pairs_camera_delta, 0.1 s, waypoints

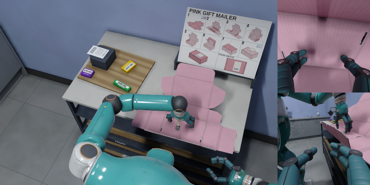R 334 333 1279, -79 -29 54, 56 -68 46, 33, tips 0 -26 146, 12 24 147, -12 24 147. L 215 152 1440, 16 44 88, -95 -17 26, 89, tips 0 54 145, 12 -53 146, -12 -52 147. Base. Camera 2129, -8 -60 -80

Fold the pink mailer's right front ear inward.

R: position x=+8 y=-5 z=+4 rotation rx=+0.0 ry=+0.2 rz=-0.3 grip=-1 thumb thumb_x=+0 thumb_y=+0 thumb_z=+0 index index_x=+0 index_y=+0 index_z=+0 middle middle_x=+0 middle_y=+0 middle_z=+0 | L: position x=-2 y=+6 z=+7 rotation rx=-0.4 ry=-0.7 rz=-0.6 grip=-15 thumb thumb_x=+0 thumb_y=-3 thumb_z=+1 index index_x=+0 index_y=+8 index_z=+2 middle middle_x=+0 middle_y=-1 middle_z=+0 | base forward=+0 left=+0 turn_left=+0.0
